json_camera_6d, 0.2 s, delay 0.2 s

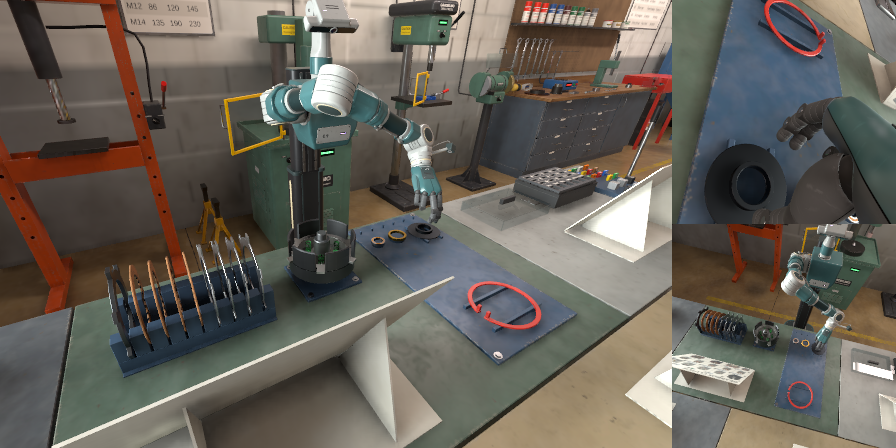R 274 -34 987, -1 87 49, 17 48 -86, 66, tips 15 6 125, 24 87 125, 6 87 125, -10 40 66, -21 39 60. Base. Camera 524, 2 -87 -49
{"arm": {"position": [0.274, -0.034, 0.987], "rotation": [0.986, -0.074, 0.150, 0.167, 0.485, -0.859], "gripper": 0.066, "thumb": [0.015, 0.006, 0.125], "index": [0.024, 0.087, 0.125], "middle": [0.006, 0.087, 0.125], "ring": [-0.010, 0.040, 0.066], "little": [-0.021, 0.039, 0.060]}, "base": [0.000, 0.000, 0.000]}

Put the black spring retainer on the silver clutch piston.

{"arm": {"position": [0.272, 0.003, 1.011], "rotation": [0.986, -0.069, 0.154, 0.168, 0.481, -0.861], "gripper": 0.066, "thumb": [0.015, 0.007, 0.124], "index": [0.024, 0.087, 0.125], "middle": [0.006, 0.088, 0.125], "ring": [-0.010, 0.040, 0.066], "little": [-0.021, 0.039, 0.059]}, "base": [0.000, 0.000, 0.000]}
